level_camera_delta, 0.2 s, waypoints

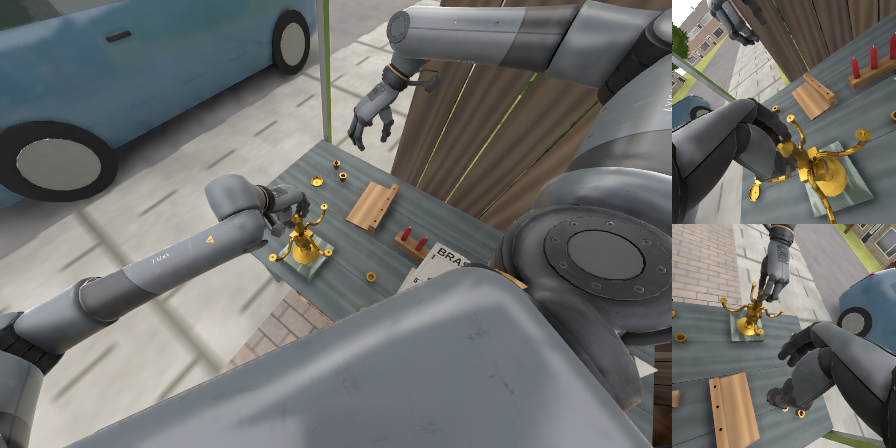R 98 404 505, 15 99 -2, -96 14 -23, 46, tips 17 15 124, 26 78 125, 6 78 125, -13 40 67. L -106 506 319, 4 100 0, -52 2 -85, 23, tips 17 -28 123, 25 -68 124, 6 -67 124, -14 -43 56. Base. Head -23 59. Camera 751, 0 86 51, 100 0 0

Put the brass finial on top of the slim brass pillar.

R500500500500500500499t500500500i500500500m500500500r500500500 L498501500500547500485t501491498i500505499m500504499r500500500 B500500500
